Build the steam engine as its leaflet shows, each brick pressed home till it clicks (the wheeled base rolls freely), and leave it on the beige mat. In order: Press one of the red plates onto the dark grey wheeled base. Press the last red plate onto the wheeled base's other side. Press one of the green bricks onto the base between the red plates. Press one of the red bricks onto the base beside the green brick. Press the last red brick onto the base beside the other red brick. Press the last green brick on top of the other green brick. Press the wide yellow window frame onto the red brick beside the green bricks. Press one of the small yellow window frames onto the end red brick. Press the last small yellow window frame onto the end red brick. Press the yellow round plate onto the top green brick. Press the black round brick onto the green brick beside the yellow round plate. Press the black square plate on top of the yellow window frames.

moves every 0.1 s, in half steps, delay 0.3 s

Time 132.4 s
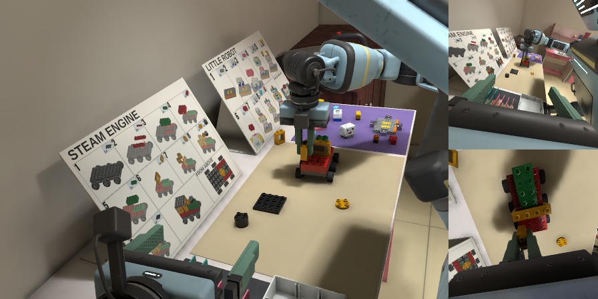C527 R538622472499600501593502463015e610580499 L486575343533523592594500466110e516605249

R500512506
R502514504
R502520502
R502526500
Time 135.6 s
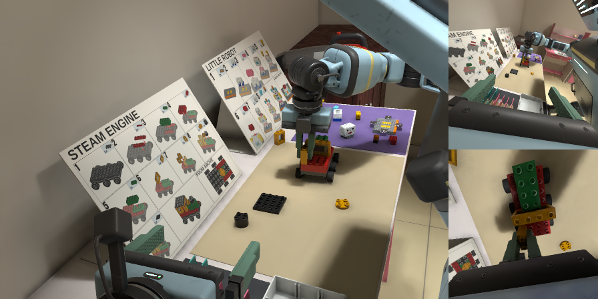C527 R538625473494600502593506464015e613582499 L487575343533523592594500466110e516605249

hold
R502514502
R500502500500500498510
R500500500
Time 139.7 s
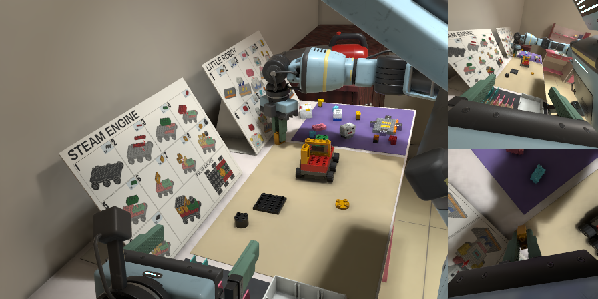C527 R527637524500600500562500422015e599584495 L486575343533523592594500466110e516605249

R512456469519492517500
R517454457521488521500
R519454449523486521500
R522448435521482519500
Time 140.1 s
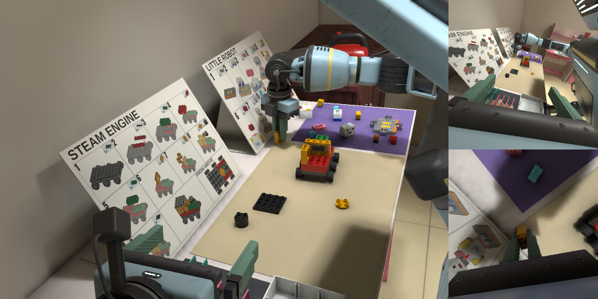C527 R528633522494600506564509423015e608583498 L486575343533523592594500466110e516605249

R529436416519478515500
R532430406512476507500
R534434402504474498500
R534448402500474492500e506476502
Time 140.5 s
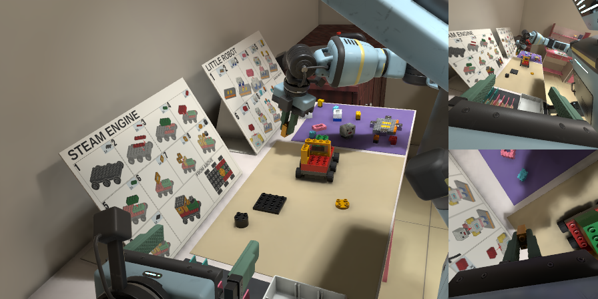C527 R533622509478595522569531435015e624580501 L486575343533523592594500466110e516605249

R534462404497474490500e502478502
R534480406491476485500
R532498410482476475500
R527516424480480469500
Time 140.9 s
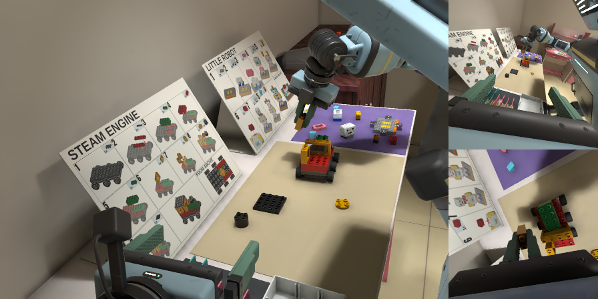C527 R541609489474594521580533450015e627575501 L486575343533523592594500466110e516605249

R520530441480484467500
R512542463484490475500
R505548482491494487500
R504544494496498494500
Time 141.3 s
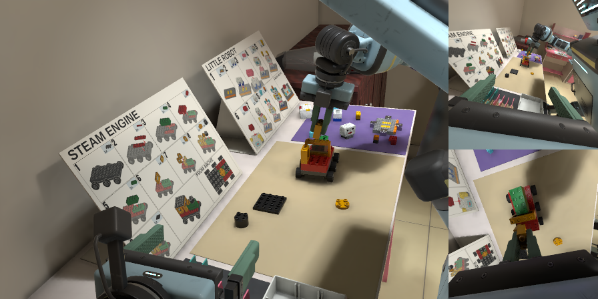C527 R548610472489599508591513461015e620576501 L486575343533523592594500466110e516605249

R502534498
R500520500
R500510500
hold
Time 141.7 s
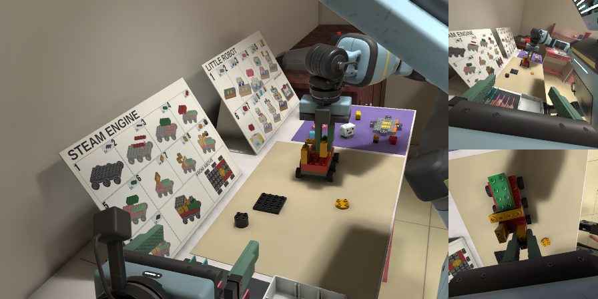C527 R550619468499600502593502464015e619580500 L486575343533523592594500466110e516605249

R500502500
hold
hold
hold
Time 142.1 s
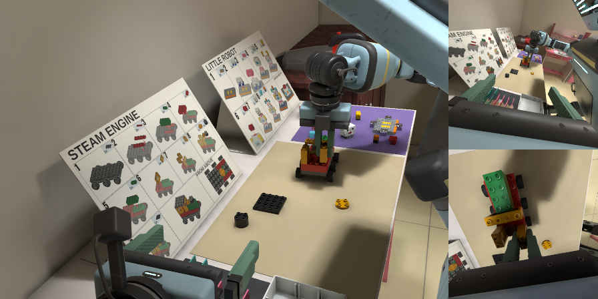C527 R550621468499600502593502464015e619580500 L486575343533523592594500466110e516605249

R500504504
R502510506500500498500
R502512506
R502512504
R500516502
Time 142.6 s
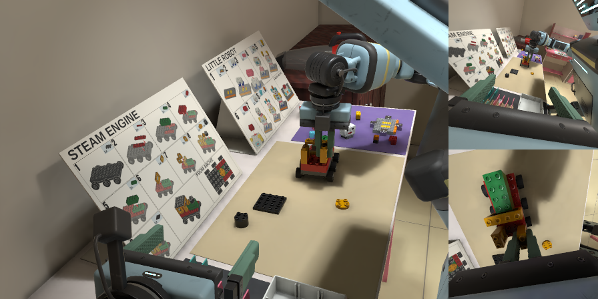C527 R550622468499600502593502464015e619581500 L486575343533523592594500466110e516605249

R500520502
R500522500
R500526502
hold
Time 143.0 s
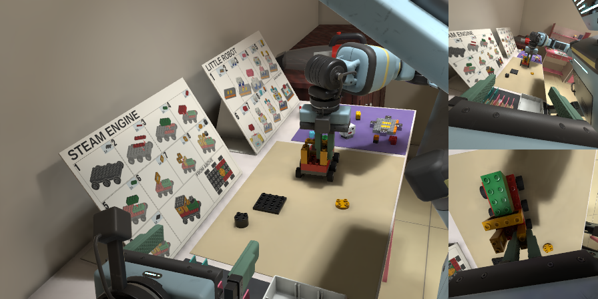C527 R550624469499600502593501463015e620582500 L486575343533523592594500466110e516605249

R502528502
hold
hold
hold
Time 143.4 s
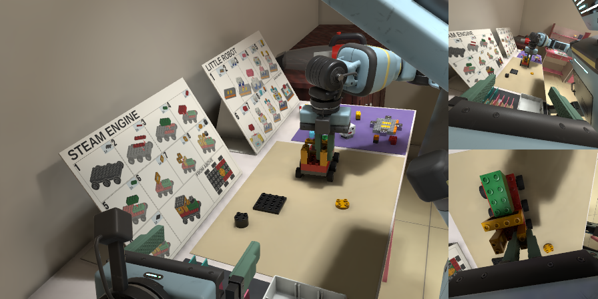C527 R550624469499600502593502463015e620582500 L487575343533523592594500466110e516605249

hold
R500514502
R500502502500500498510e498494500
R500500500e498494500
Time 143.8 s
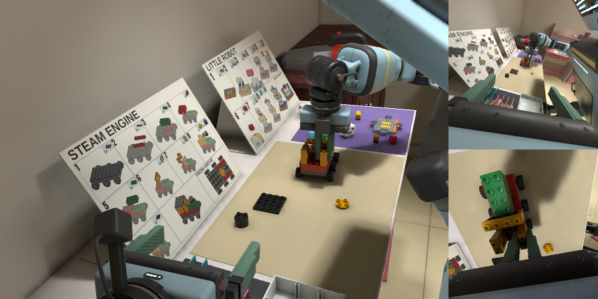C527 R550624469498600502593502463015e620582500 L486575343533523592594500466110e516605249

Re498492500
R502498498
R500492500
R500470500
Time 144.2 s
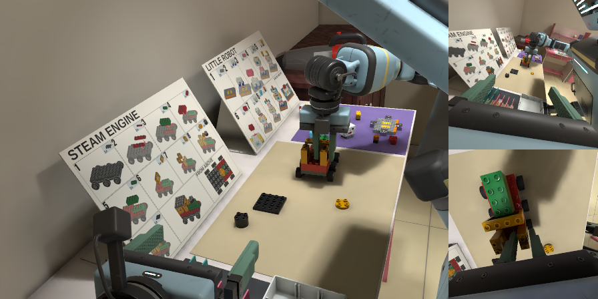C527 R550625469499600502593501463025e620581500 L486575343533523592594500466110e516605249

R500446498
R501444490504496508500
R503456478511494519524
R507484455516488527500
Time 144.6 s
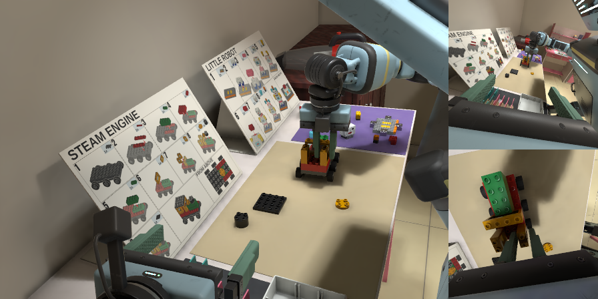C527 R550620469499600502593501463025e619578500 L486575343533523592594500466110e516605249

R508510437516482529500
R511536423507478514500
R513552419498478496500
R511568425491480479500
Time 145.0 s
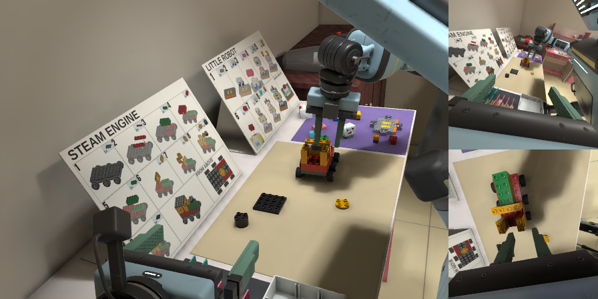C527 R551614462484598510594518471048e622577501 L486575343533523592594500466110e516605249

R510574437488482469500
R507572457488488473500
R504564474493492482500e475528490
R503550488497496490500
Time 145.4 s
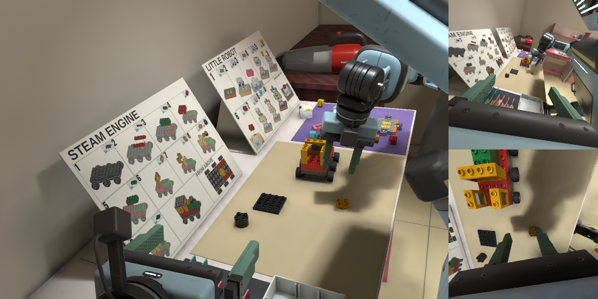C527 R554626446488599505598512485049e611584498 L486575343533523592594500466110e516605249

R502534496
R500518500
R500506502
R500502502
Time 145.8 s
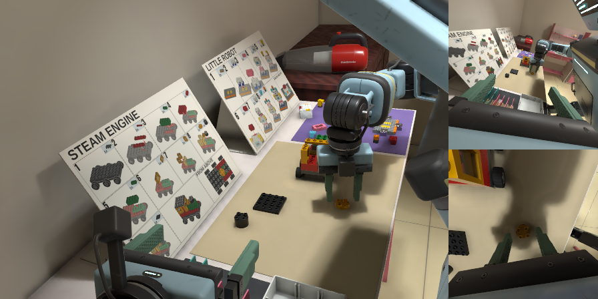C527 R555638441501600501600499490049e607589497 L486575343533523592594500466110e516605249

hold
hold
hold
R500502500
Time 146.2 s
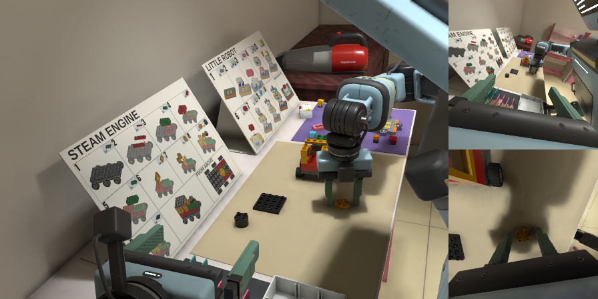C527 R555640441500600500600500490049e608590497 L486575343533523592594500466110e516605249

R500504502498500500460
R500504502498500500460
R498500500500500500460
R500500500500500500469
R500496500
R500472502500500502500
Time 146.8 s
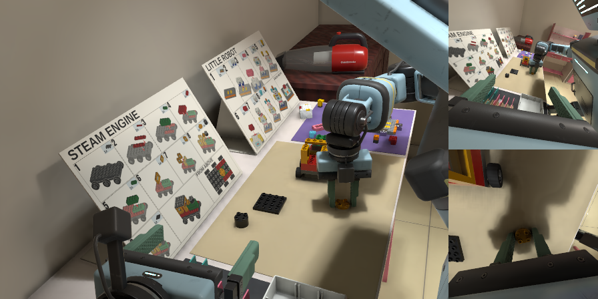C527 R555640441500600500600500490031e608590497 L486575343533523592594500466110e516605249

R499442508502500504500
R496418530505504512500
R495406552509510521500
R495410578514514531500
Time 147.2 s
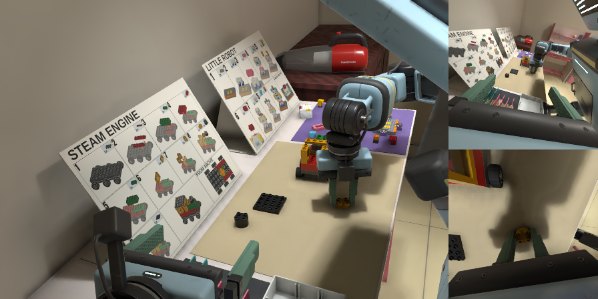C527 R555636442499600500600501490030e609587497 L486575343533523592594500466110e516605249

R494422597518516535500
R493442607515518523500e577468507
R493462607506520506500
R492484603495518490500
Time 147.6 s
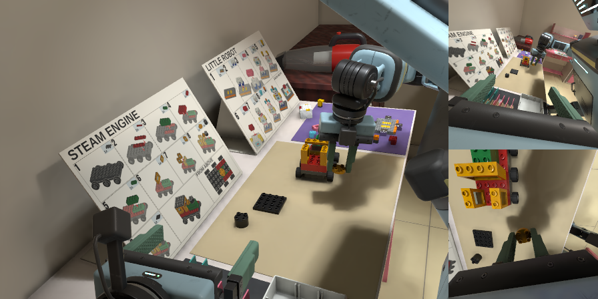C527 R553617455481598509597520483030e623578501 L486575343533523592594500466110e516605249

R492502595487516479500
R495518574480514473500
R497526552480510475500
R498530530487504483500
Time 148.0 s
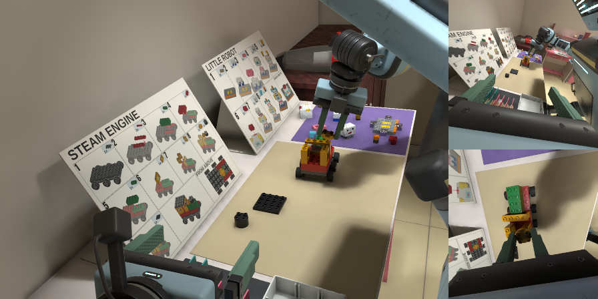C527 R552610477482597513593521471030e630576501 L486575343533523592594500466110e516605249

R499530512494502492500
R500526502
R500518500
R500510500
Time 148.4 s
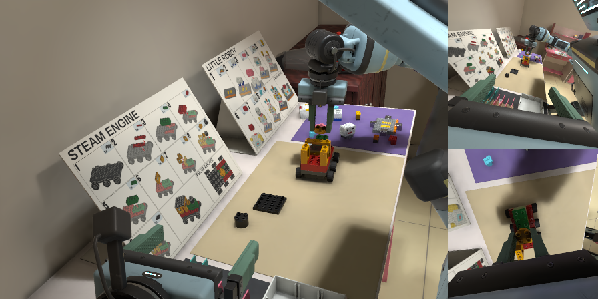C527 R551616487498600502593502464030e626578501 L486575343533523592594500466110e516605249

R500506500
hold
hold
R500500500
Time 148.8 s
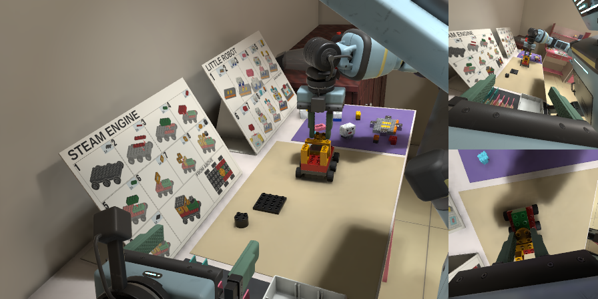C527 R551619487498600501593502463030e626579501 L486575343533523592594500466110e516605249

hold
R500500500500500498500
hold
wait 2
R498506498
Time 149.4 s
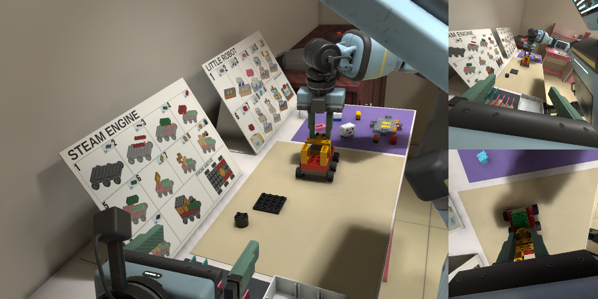C527 R551619487499600501593501463030e626579501 L486575343533523592594500466110e516605249

R498512496500500498500
R498512496
R498510498
R500514500
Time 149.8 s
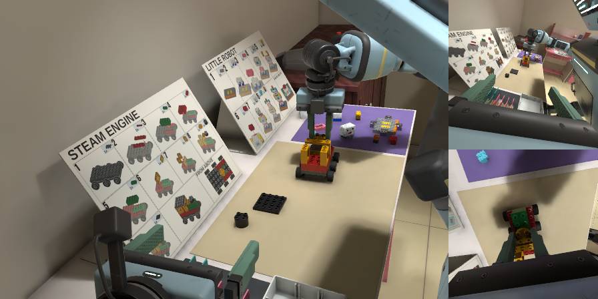C527 R550621487500600501593501463030e625579501 L486575343533523592594500466110e516605249

R500518500
R500522500
R502524500
hold
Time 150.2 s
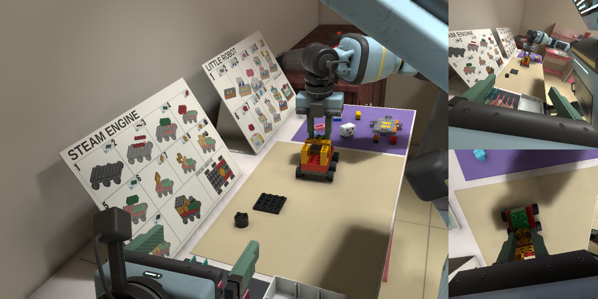C527 R550622487500600501593501463030e625580501 L486575343533523592594500466110e516605249

R502524502
hold
hold
hold
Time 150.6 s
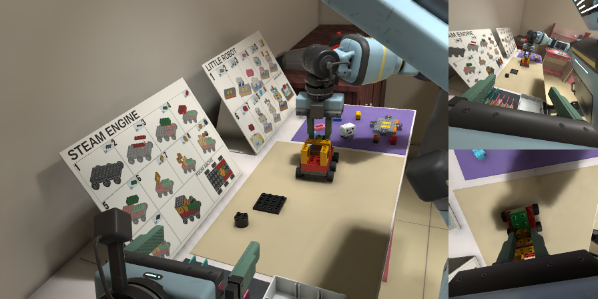C527 R550623486499600501593501463030e626580501 L486575343533523592594500466110e516605249

R502512500
R502502500498500498510
R502500500
hold
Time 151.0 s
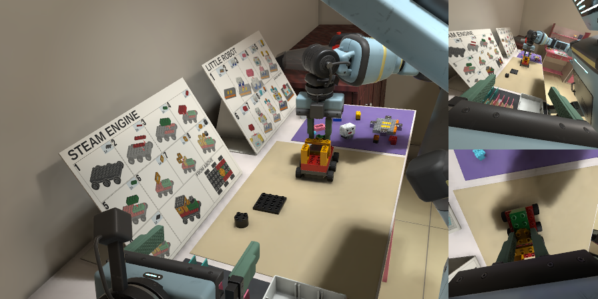C527 R550623486499600501593501463030e626580501 L486575343533523592594500466110e516605249

hold
R498494500
R498476500e496486500
R498456498500500502508e494480500
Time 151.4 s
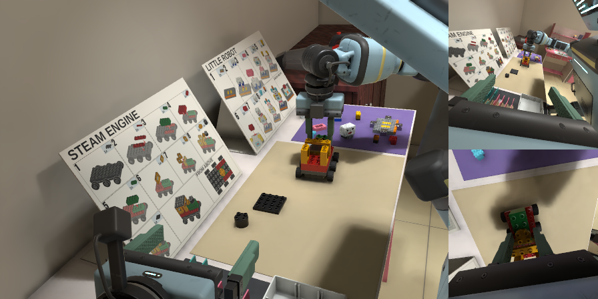C527 R550623486500600501593500463040e626580501 L486575343533523592594500466110e516605249

R489450491507500510500e494480500
R477456477513500517500e492484500
R455470457518498527500
R438484438520498533500
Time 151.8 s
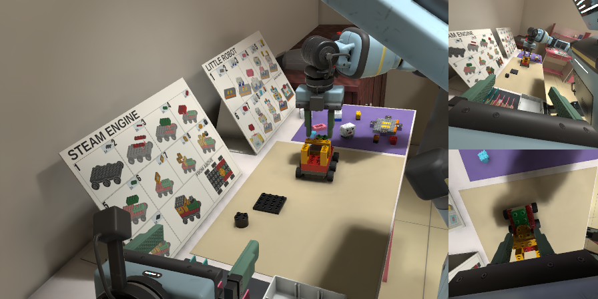C527 R549615486497600502593504463048e625577501 L486575343533523591594500466110e516605249

R425500425514498529500
R417514419507496522500
R413526415501494514500
R415532415495496508500e408516474
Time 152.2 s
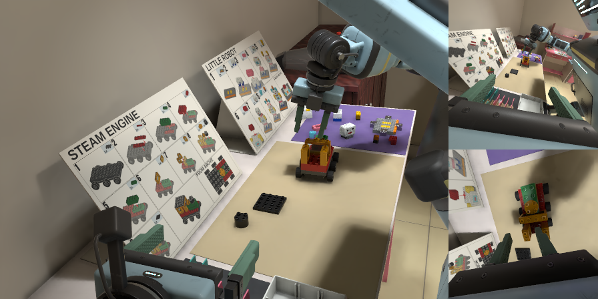C527 R537611473476596514590528466048e617577500 L486575343533523592594500466110e516605249

R417538415492496506500
R417542415494496504500
R417546415494494502500
R417542419492494502500
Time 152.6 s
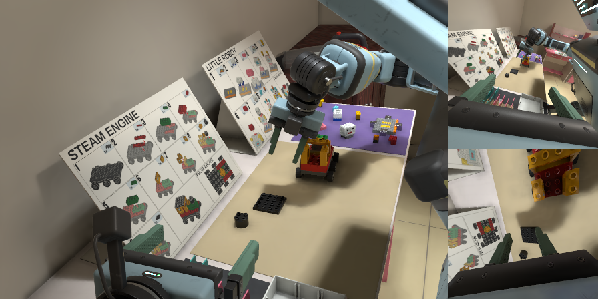C527 R519617455468594511589534469048e597581494 L486575343533523591594500466110e516605249

R427538428492496504500
R440532442
R459524460498498504500
R476512475
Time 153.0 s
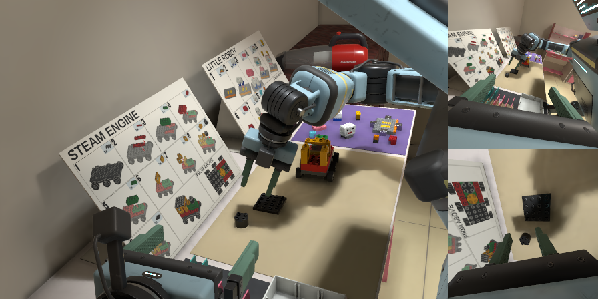C527 R502626437466594505589534470048e579586483 L486575343533523591594500466110e516605249

R489506491
R496504498500500502500
hold
hold
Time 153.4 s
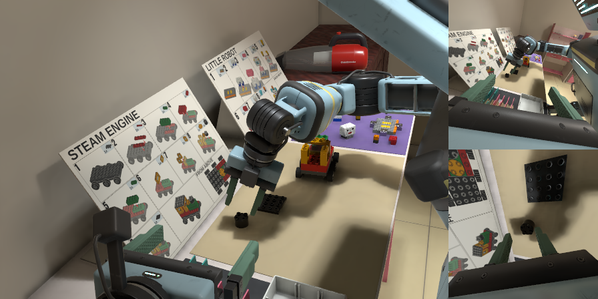C527 R496629431464593504589535471048e574589478 L486575343533523591594500466110e516605249

hold
R502512500499500486500
R502524500496500468500
R500532498493500456500
R502532498493500452500
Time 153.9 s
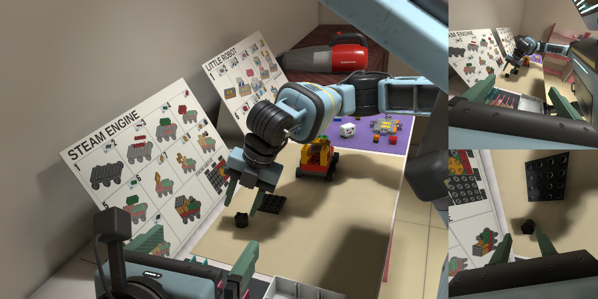C527 R496630431465594504589535470048e573589478 L486575343533523592594500466110e516605249

R504526498496500466500
R502518500499500484460
R500510502500500494460
R500502500500500498460
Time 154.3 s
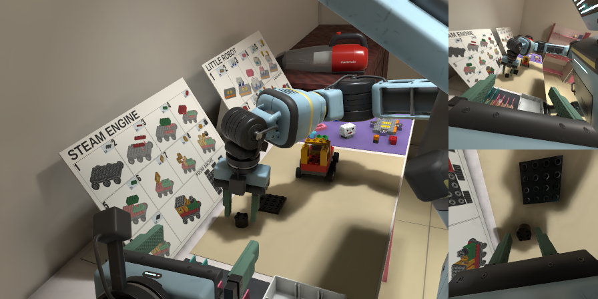C527 R496637431496600500595504470048e565589469 L486575343533523592594500466110e516605249

R500500500
R500496502500500502500
R509474511503500512500
R522450525503500522500
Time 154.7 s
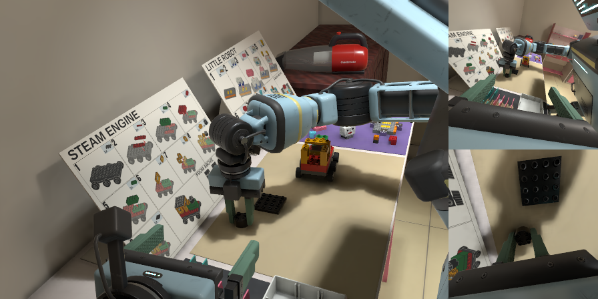C527 R496638431500600500595500470030e564589467 L486575343533523592594500466110e516605249

R541434546506502532500
R558432565508504538500
R571438580510504533500
R579450585509502521500
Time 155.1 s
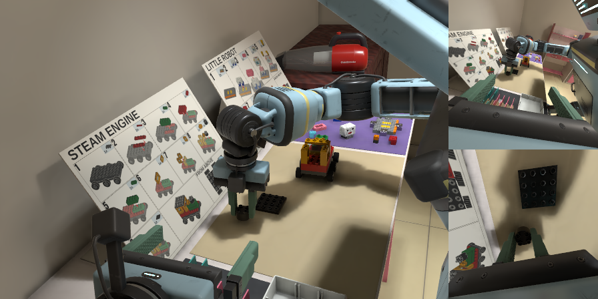C527 R499631434489599502595511470030e572586478 L486575343533523592594500466110e516605249

R582458587509502509500
R582460589508504500500e597470544
R584458591508504494500
R584460591507504492500
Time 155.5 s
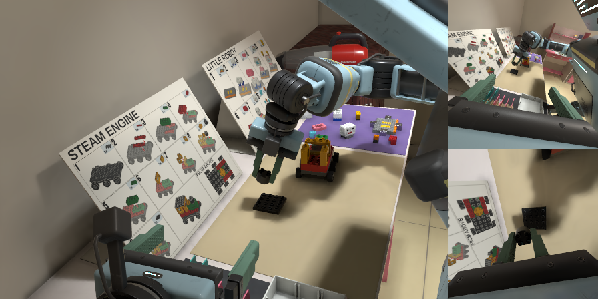C527 R515619452467594509589534469030e596582494 L486575343533523592594500466110e516605249

R584470591505504492500
R582484589503504490500
R579500585497504480500
R573510580488504471500
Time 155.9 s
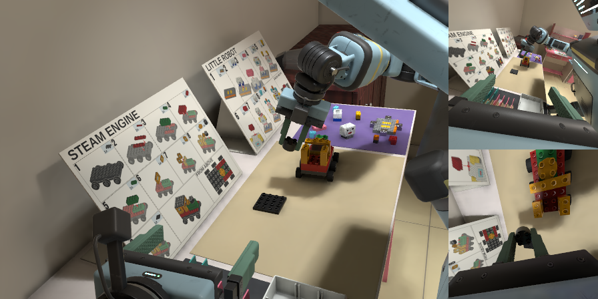C527 R533610471471594516589533468030e617577500 L486575343533523592594500466110e516605249

R558518565480502469500
R543524547478502471500e508498500
R526526528485502481500
R511526511491500491500
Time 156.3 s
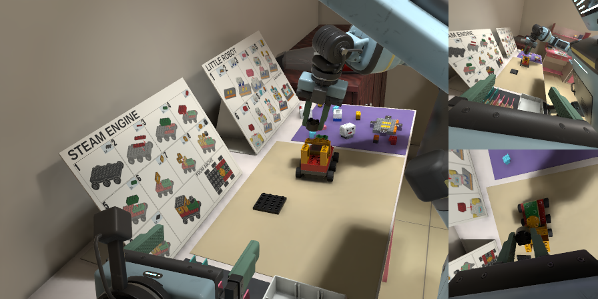C527 R549611490487598512592516465030e629576501 L486575343533523592594500466110e516605249

R504524502
R500514500
R500508500
hold
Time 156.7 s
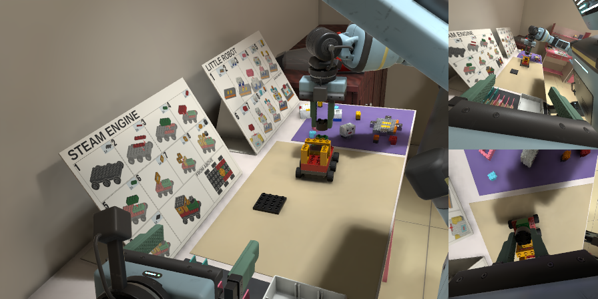C527 R554616495500600501593501463030e629577501 L486575343533523592594500466110e516605249

R500502500
hold
hold
hold
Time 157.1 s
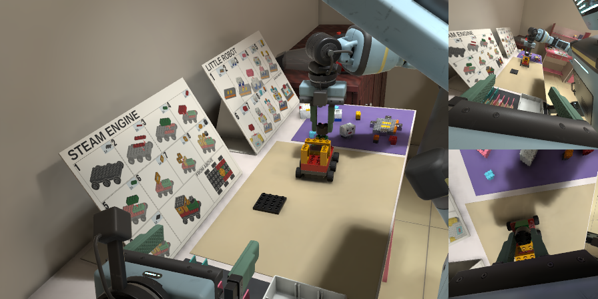C527 R554618495500600501593501464030e630577501 L486575343533523592594500466110e516605249

hold
R496506496
R494512492500498500500
R496514494
R500512498
R500514500
R500518500
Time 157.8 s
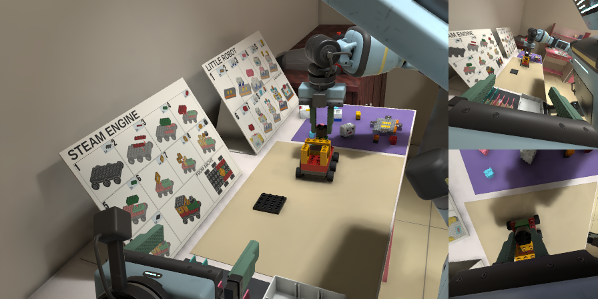C527 R553620494500600501593501464030e629578501 L486575343533523592594500466110e516605249

R500524500
R502526502
R502524502
hold
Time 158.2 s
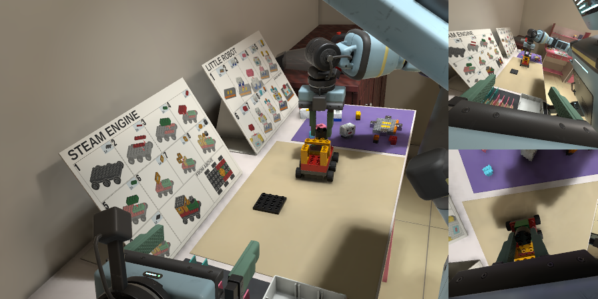C527 R553621494499600502593502464030e629579501 L486575343533523592594500466110e516605249

hold
R502512500
R502502500500500498510
R502500500
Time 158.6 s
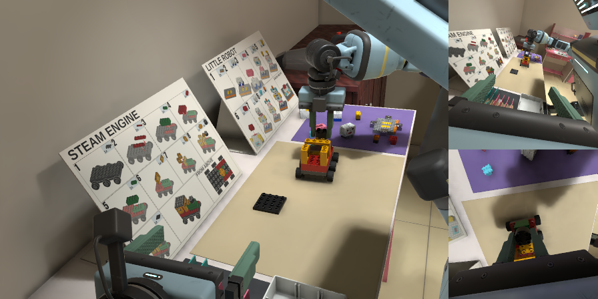C527 R553621494499600502593502464030e629579501 L486575343533523592594500466110e516605249

hold
R500498500
R500496500
R498480500
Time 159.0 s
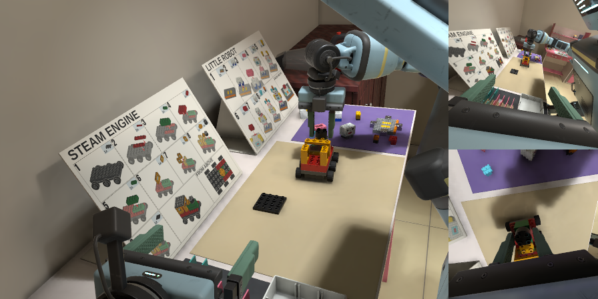C527 R553621494500600502593501464040e629579501 L486575343533523592594500466110e516605249

R498464498500500502540
R491454491504500508500
R481456477511502513500
R459462456519502523500
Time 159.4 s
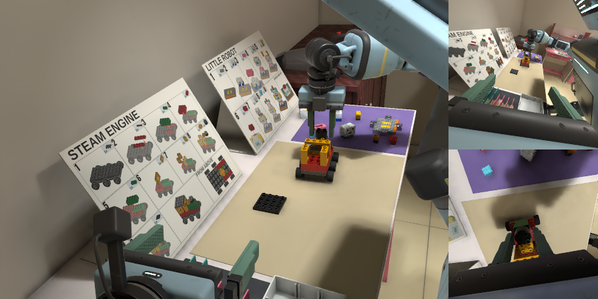C527 R553619494499600502593501464041e629578501 L486575343533523592594500466110e516605249

R444470437522502531500e474488500
R433484424516502529500
R427498418507502524500
R425518417499502516500
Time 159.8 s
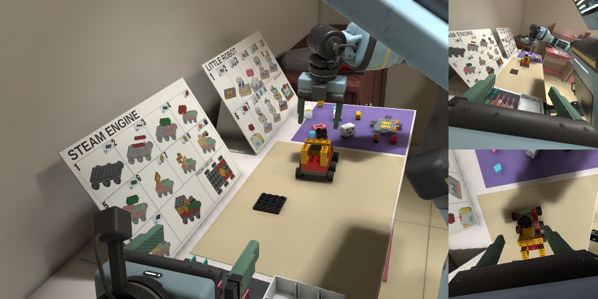C527 R547610487486598512592517464080e625575501 L486575343533523591594500466110e516605249

R425536417493502508500
R427552416488502497500
R429562418485502487500e398524464
R437570426484502475500e399524456
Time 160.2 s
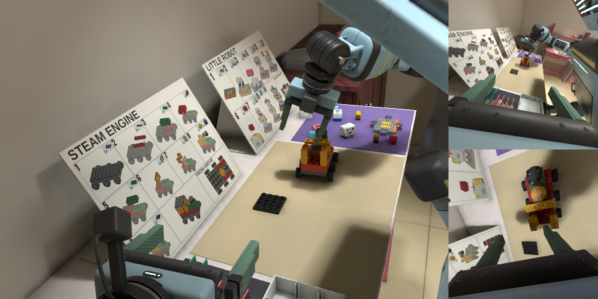C527 R531611469471594516587533463080e609578499 L486575343533523592594500466110e516605249

R448574439484502465500e403526448
R465574458486502467500
R480566475493502476500
R491548489497500488500
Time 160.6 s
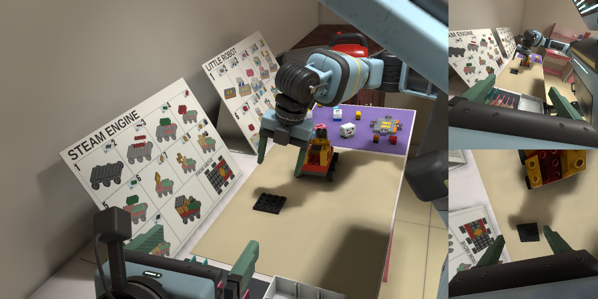C527 R517624452485599505590516459080e587584489 L486575343533523591594500466110e516605249

R498534496
R500518502
R500508502
hold
